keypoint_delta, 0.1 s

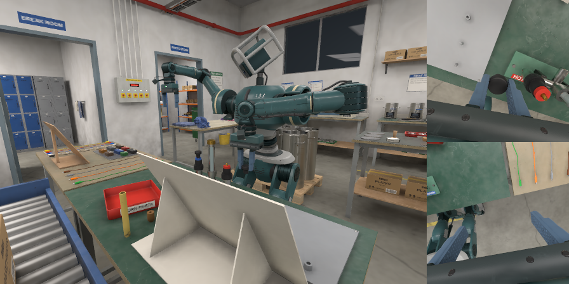R -251 31 1217, 0 100 0, -72 0 70, 110. L 116 244 717, 0 100 0, -82 0 57, 30. Base. Camera 395, 0 20 98, 100 2 0

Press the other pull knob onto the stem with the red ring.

R500501500 L469473528510500497489500506 B500500500
